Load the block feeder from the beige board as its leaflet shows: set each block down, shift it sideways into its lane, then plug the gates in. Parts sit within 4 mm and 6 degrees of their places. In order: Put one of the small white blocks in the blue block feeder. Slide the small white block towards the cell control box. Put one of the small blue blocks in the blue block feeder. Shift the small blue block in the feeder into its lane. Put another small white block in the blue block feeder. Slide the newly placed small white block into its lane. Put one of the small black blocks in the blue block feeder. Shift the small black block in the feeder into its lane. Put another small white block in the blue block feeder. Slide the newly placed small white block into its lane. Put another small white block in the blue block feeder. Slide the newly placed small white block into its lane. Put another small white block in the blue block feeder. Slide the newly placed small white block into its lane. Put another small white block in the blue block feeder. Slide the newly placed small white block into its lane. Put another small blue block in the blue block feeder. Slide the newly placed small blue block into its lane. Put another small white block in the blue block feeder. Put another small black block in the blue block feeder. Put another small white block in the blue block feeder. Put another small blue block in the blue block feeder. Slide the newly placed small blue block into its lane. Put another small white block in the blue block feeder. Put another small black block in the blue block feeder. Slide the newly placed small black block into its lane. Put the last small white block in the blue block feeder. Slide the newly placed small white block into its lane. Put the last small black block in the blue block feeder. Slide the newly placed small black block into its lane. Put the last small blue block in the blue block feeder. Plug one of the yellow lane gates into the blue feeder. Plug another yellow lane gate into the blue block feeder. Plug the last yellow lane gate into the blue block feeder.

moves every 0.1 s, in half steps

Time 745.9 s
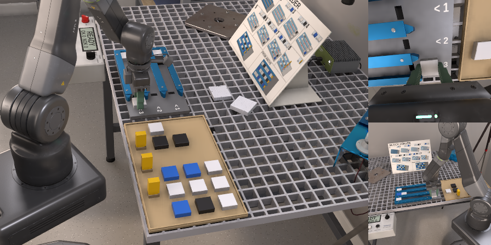C539 R478723541500600500523500403045e445582514

hold
hold
R499500501
R496498513504500501500
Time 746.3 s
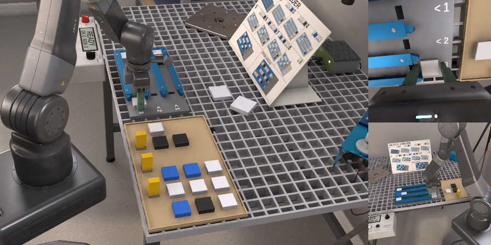C539 R478723542500600500523500403052e445582514

R491496530510500501500
R484492559519498503500
R478490583524500506500
R478490586526500507500
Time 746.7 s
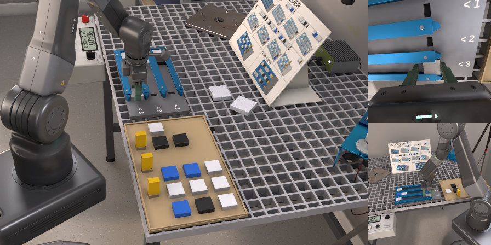C539 R475722554498599512523512404052e444583515

R480490582524500506500
R478492586517500505500
R476494595510500504500
R473498600
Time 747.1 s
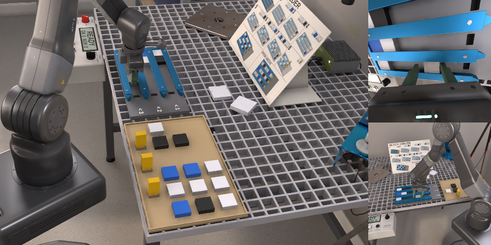C539 R470721573494597524523525406052e442585520

R473498603
R475498602
R477498590
R483500563
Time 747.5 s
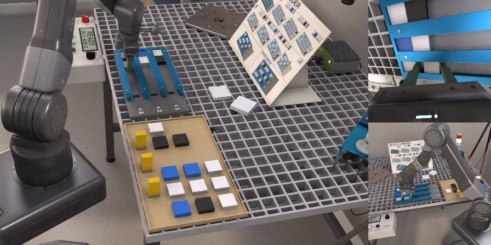C539 R464721597494597525523525406052e438591531

R489498536
R495498514
hold
hold
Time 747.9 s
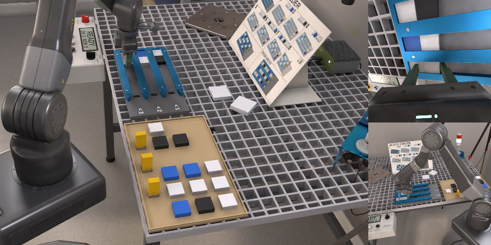C539 R463721600494597524523525406052e438593533

R501486493499500499500
R505474483496500499500
R515468460494500497500
R531472436491500498500
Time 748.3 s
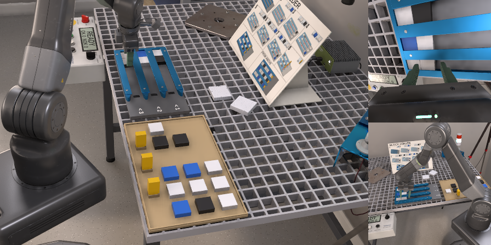C539 R465717596495598522523522405052e437590530

R543484417493500499500
R550496407496500499500
R552500404496500499500
R552500404494500497500
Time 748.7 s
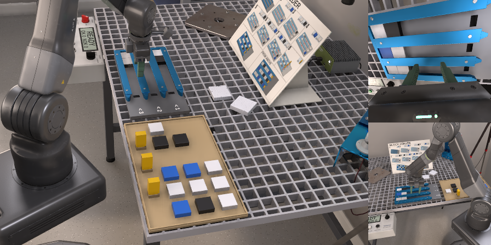C539 R477715575496598517523518404052e442585520

R552502404494500497500
R552502404496500499500
R554502403494500500500
R552500404493500499500
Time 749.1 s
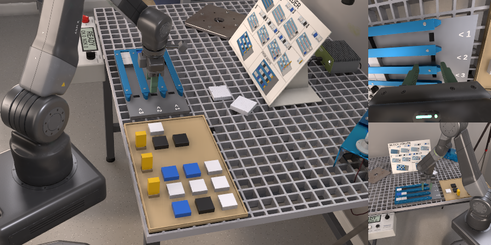C539 R488715554496599514523514404052e448582512

R552500404494500497500
R552502404494500497500
R552502404494500497500
R552502404494500497500
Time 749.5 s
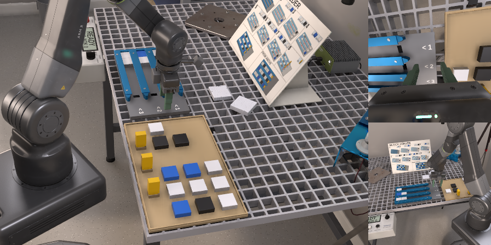C539 R500716534498599510524510403052e454581504

R552502404494500497500
R552502404
R551502406496500499500
R552502404493500499500
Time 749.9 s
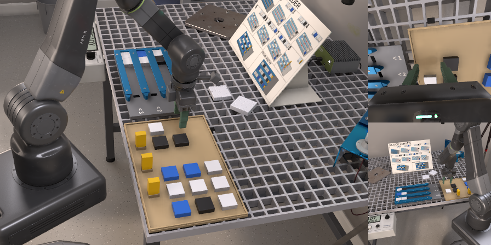C539 R511717513498600507524508403052e461581496

R554502406493500499500
R554502406494500497500
R552502407494500497500
R552500407494500497500
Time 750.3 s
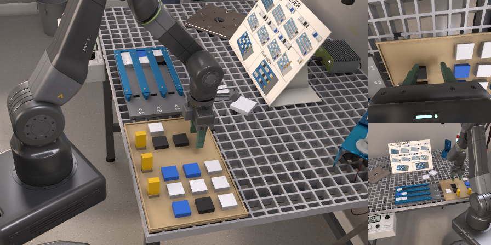C539 R522717493499600504524504403052e469582488

R551502409494500497500
R549502414494500497500
R535500435
R522500458496500499500
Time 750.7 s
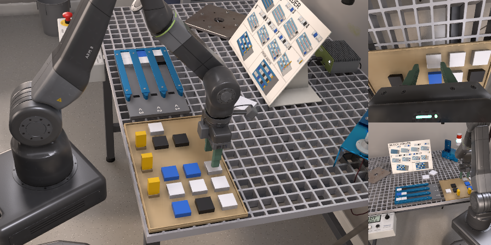C539 R531718476500600501524501403052e476585481

R510498480
R504498496
hold
hold
hold
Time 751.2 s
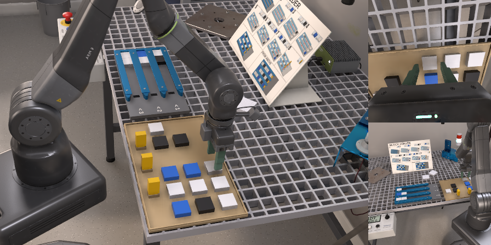C539 R533717475500600500524500403052e477585480

hold
R496498502
hold
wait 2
R497512500
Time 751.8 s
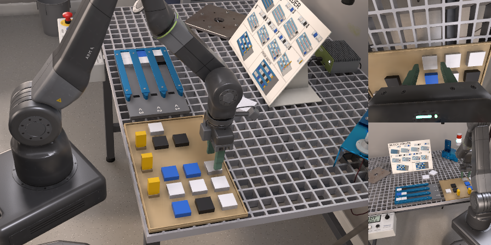C539 R532717475500600500524500403052e476585480

R499524499
R499530499
R497528500
R497520500
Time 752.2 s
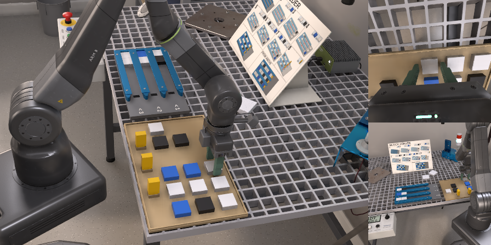C539 R532723475500600500524500403052e481588481

R497510500
hold
hold
R499498501500500500460
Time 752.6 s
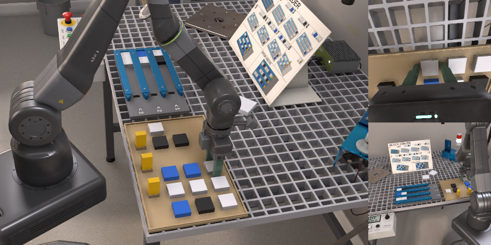C539 R532725475500600500524500403052e482589481

R499498501500500500460
R497498500500500500460
hold
hold
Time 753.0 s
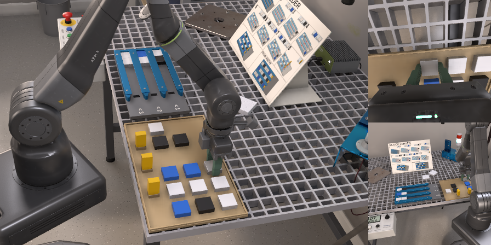C539 R532725475500600500524500403039e482589481

R499500499500500500490
R499496499500500500490
R497484500500500500490
R496472504
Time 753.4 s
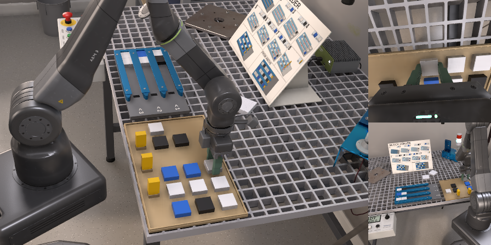C539 R532723475500600500524500403039e481588481

R491468522
R482470543
R472480569
R463492588
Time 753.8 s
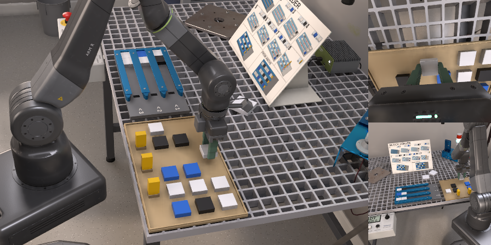C539 R529718484500600500524500403039e474584484

R461498599
R461498599
R459500598
R459500598
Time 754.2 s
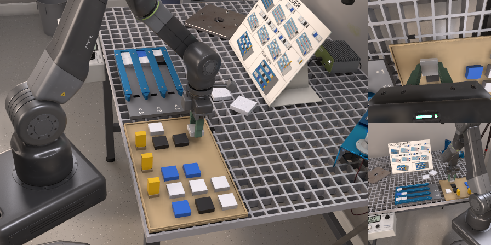C539 R520718508500600499524499403039e468584495

R461500599
R462498598
R462500598
R462500598
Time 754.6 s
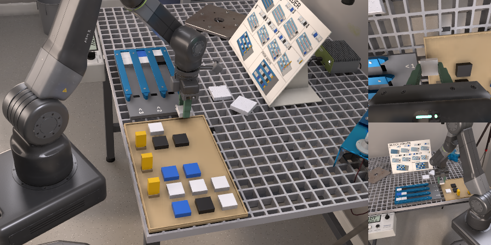C539 R513718527500600499524499403039e463584505

R463504596
R467510589
R477512566
R489510542
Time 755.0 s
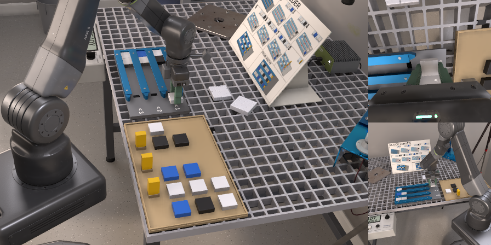C539 R506720547500600499524499403039e460588515

R495506517
R499500504
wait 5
R500498497
hold
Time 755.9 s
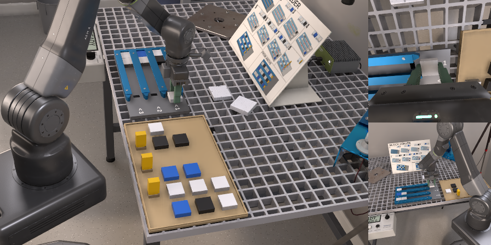C539 R506721548500600500524500403039e460588516

hold
hold
R499506499
R497514497
R499512499
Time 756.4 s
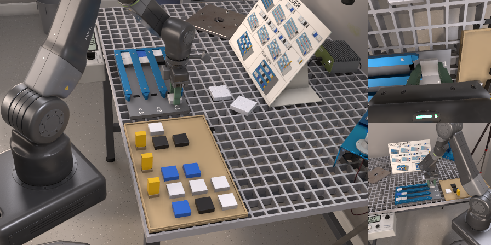C539 R506723548500600500524500403039e460589517

R499506499501500499513
R499502499
hold
R499500499
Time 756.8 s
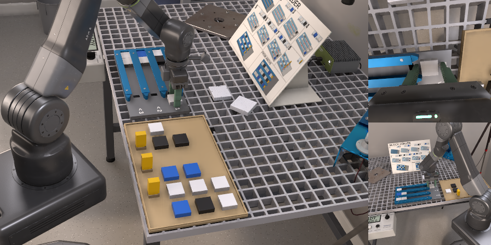C539 R506723548500600500524500403052e460589517

hold
R496498510503500500500
R493496523507500501500
R488494546513500504500
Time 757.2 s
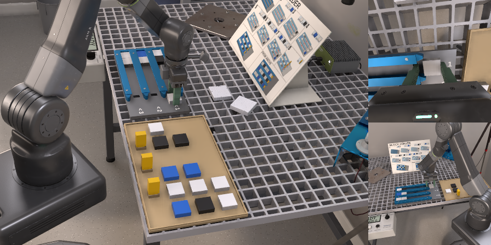C539 R505723552500600504524504403052e460589518

R482492567520500505500
R479490579524500506500
R480488582524500506500
R482490576520500505500
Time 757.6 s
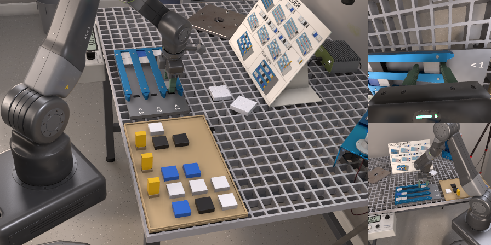C539 R501721569496598520523521405052e459590520

R481494572514500505500
R478496577
R477498587
R478498586503500500500
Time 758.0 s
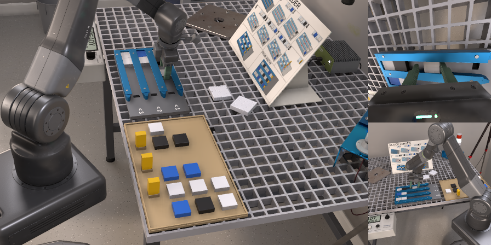C539 R496721587494597524523525406052e456594527

R482498573
R487498550
R491500527
R496498510
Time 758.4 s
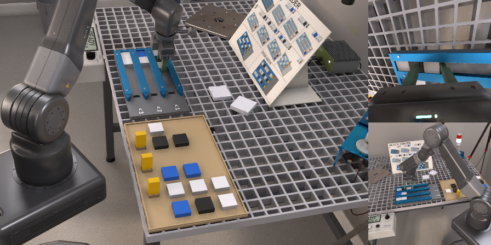C539 R494721597494597525523526406052e455597533

hold
R499498499500500500500
hold
hold
R502486491499500499500
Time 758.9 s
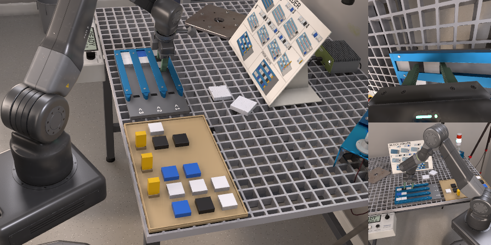C539 R494721597494597525523525406052e454598533

R503474481496500499500
R505470456493500499500
R507474428491500498500
R510484406491500498500
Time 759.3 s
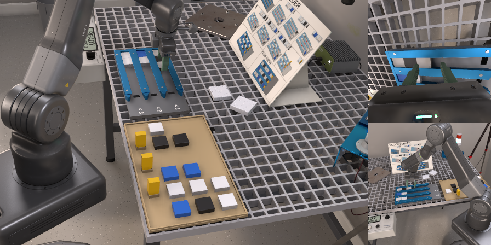C539 R495715588495598520523521405052e453593527

R511494393
R509500389496500499500
R508500388494500497500
R508502391493500499500
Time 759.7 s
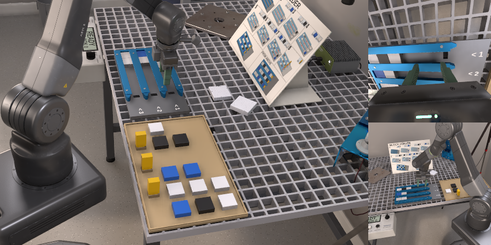C539 R497715568496598517523518404052e454586516

R509502389
R509502389496500499500
R509500389494500497500
R508502391494500497500
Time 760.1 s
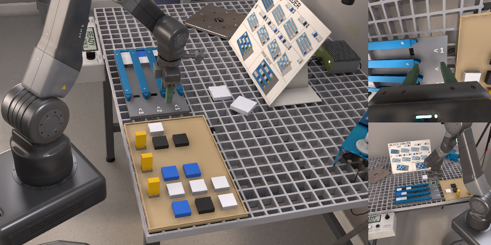C539 R499716541497599513524514404052e455582506

R508502391493500499500
R509502392
R509502392496500499500
R509502389494500497500
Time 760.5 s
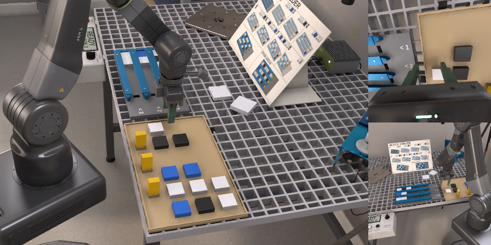C539 R501716518498599510524511403052e456579496

R509502389493500499500
R508502391493500499500
R508502391493500499500
R509502392494500497500
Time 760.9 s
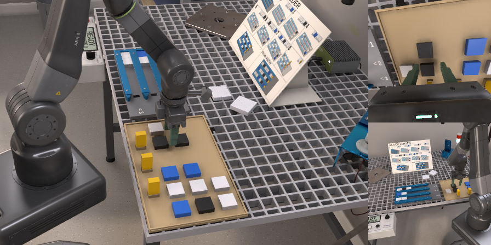C539 R503717494498600506524507403052e459577486

R511502391494500497500
R511500391493500499500
R509502392493500499500
R508502393
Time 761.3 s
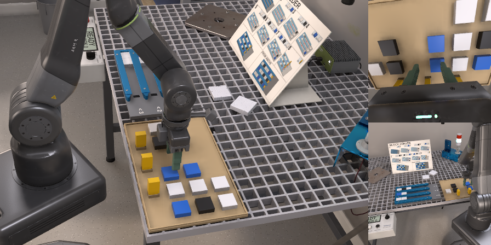C539 R505717470499600503524503403052e462577476

R508502399494500497500
R508500423
R505500453496500499500
R503500479
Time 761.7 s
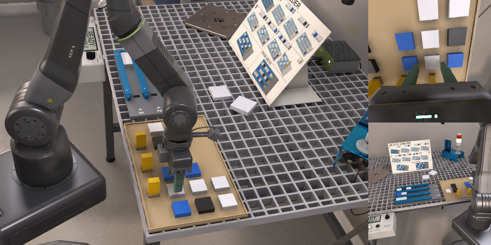C539 R506717454500600501524501403052e464578469

R501500493
hold
hold
hold
hold
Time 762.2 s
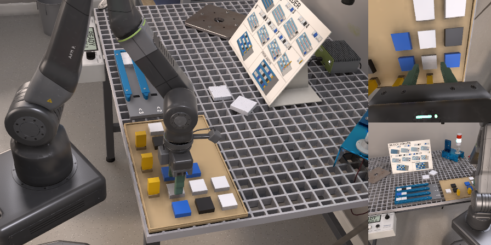C539 R507718453500600500524500403052e464578468

R499500504
hold
hold
hold
